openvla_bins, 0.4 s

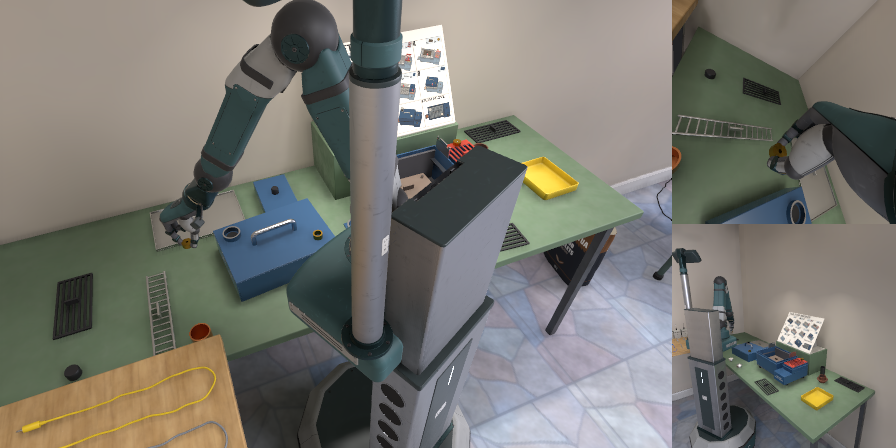R -352 42 1045, 3 73 68, -97 -15 21, 10, tips 16 29 124, 15 62 126, 7 45 63. Base. Camera 960, -3 -72 -69

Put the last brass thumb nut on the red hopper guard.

142 67 170 130 156 157 0 128 128 128 128 128 128 128 128 128 128 128 128
